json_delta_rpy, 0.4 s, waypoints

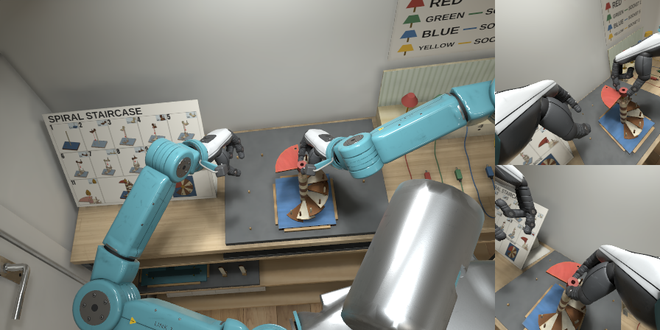R 481 65 1029, 4 41 -91, 100 -9 0, 7, tips 16 30 124, 16 60 125, 6 45 63. L 502 208 1078, -14 -31 -94, -91 43 0, 16, tips 15 -25 124, 15 -69 125, 6 -44 74. Base. Camera -28 191 1953, 51 0 -86, -24 -96 -14

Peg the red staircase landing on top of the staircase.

{"right": {"position": {"x": 0.4, "y": 0.9, "z": -4.1}, "rotation": {"roll": 0.9, "pitch": 1.4, "yaw": 2.3}, "grip": 0.00, "thumb": {"thumb_x": 0.6, "thumb_y": 12.3, "thumb_z": -3.5}, "index": {"index_x": 1.9, "index_y": -12.7, "index_z": -4.8}, "middle": {"middle_x": -0.1, "middle_y": -0.5, "middle_z": 0.6}}, "left": {"position": {"x": -0.8, "y": 0.3, "z": 0.7}, "rotation": {"roll": -0.6, "pitch": 0.4, "yaw": 0.5}, "thumb": {"thumb_x": 0.2, "thumb_y": -0.3, "thumb_z": 0.0}, "index": {"index_x": -0.1, "index_y": 0.5, "index_z": -0.1}, "middle": {"middle_x": -0.3, "middle_y": -0.7, "middle_z": -0.1}}, "base": {"forward": -0.3, "left": -0.1, "turn_left": 0.0}}
